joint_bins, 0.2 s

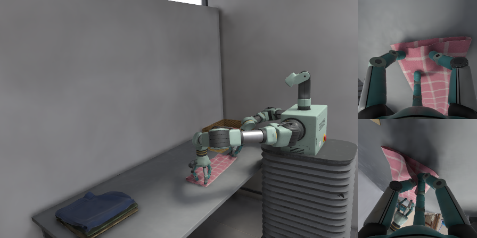R joints 78 35 -89 121 -141 71 81, 479 -14 814, 32 47 -82, -94 23 -24, 0, tips 0 -3 146, 12 1 149, 6 7 141. L joints 106 59 -120 105 -111 85 39, 461 359 797, 0 0 -100, 94 34 0, 56, tips 0 36 147, 32 -18 147, -31 -18 147. Torso joints 254. Base. Camera -325 1475 1492, 62 -75 -24, -78 -62 -8

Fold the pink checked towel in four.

128 128 128 128 128 128 128 63 128 103 135 159 145 141 99 146 139 131 129 128 129 128 131 127 102 128 128 128 128 128 128 128 128 128 128 128 128 128
